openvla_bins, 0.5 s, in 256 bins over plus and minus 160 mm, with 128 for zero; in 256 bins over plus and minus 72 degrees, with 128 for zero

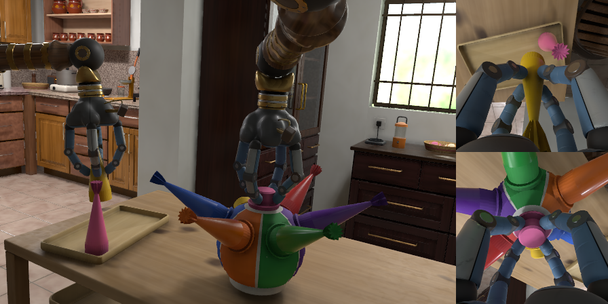R 78 87 877, -6 98 19, -83 -16 53, 37, tips 0 -29 178, 30 0 177, 0 28 178, -27 0 178. L -330 41 1052, 6 99 13, 21 12 -97, 30, tips 0 26 179, 24 1 178, 0 -23 178, -26 0 178. Camera 466, 6 -98 -19

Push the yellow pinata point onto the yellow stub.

129 128 128 131 76 117 29 128 128 128 128 128 128 128 128 128 128 128 128 192 120 105 110 133 96 20 128 128 128 128 128 128 128 128 128 128 128 128
